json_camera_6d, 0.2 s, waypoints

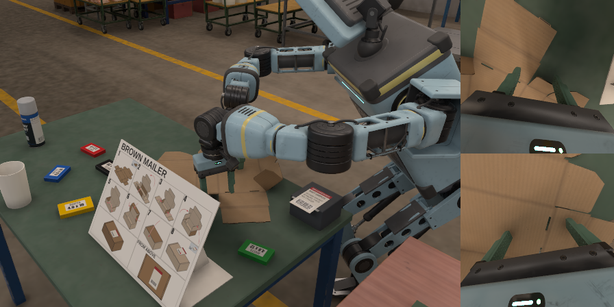R 3 12 1403, -8 88 46, -48 -44 76, 110. L -33 105 1181, 6 86 51, -93 22 -27, 65. Base. Camera 727, 0 -87 -50
{"right": {"position": [0.003, 0.012, 1.403], "rotation": [-0.875, 0.158, -0.457, -0.477, -0.439, 0.761], "gripper": 0.110}, "left": {"position": [-0.033, 0.105, 1.181], "rotation": [0.350, 0.460, -0.816, -0.935, 0.225, -0.274], "gripper": 0.065}, "base": [0.000, 0.000, 0.000]}

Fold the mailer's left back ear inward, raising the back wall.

{"right": {"position": [0.004, 0.027, 1.412], "rotation": [-0.871, 0.164, -0.462, -0.484, -0.437, 0.758], "gripper": 0.110}, "left": {"position": [-0.036, 0.080, 1.199], "rotation": [0.218, 0.490, -0.844, -0.975, 0.141, -0.170], "gripper": 0.065}, "base": [0.000, 0.000, -0.001]}
